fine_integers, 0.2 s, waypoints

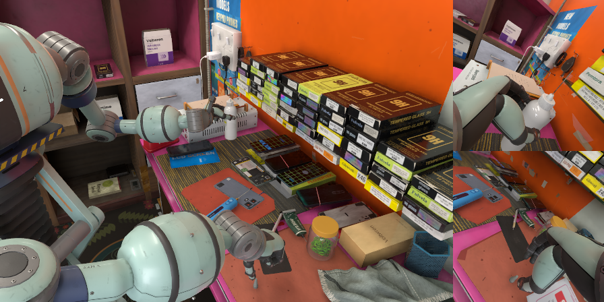R 592 113 63, 0 -1 -100, 41 91 -1, 34, tips 15 22 125, 24 71 125, 6 71 125, -10 40 66. L 312 687 131, 59 70 -41, 77 -64 0, 40, tips 15 -18 124, 24 -74 125, 5 -72 125, -10 -43 56. Camera 687 -360 671, -29 79 -53, 94 34 0
59209,11300,6288,6606,30680,-116,3434,1484,2190,12453,2401,7124,12534,648,7124,12488,-984,4037,6604,31192,68676,13051,-20974,-9784,-13513,3959,1469,-1840,12422,2381,-7360,12522,545,-7237,12539,-989,-4325,5593

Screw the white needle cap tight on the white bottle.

59232,11277,6286,6616,30673,-120,3421,1470,2187,12443,2373,7166,12505,650,7175,12502,-982,4044,6529,31183,70649,11844,-20581,-10241,-13255,2454,1639,-4334,11829,2349,-6191,12319,569,-6138,12235,-988,-4332,5595
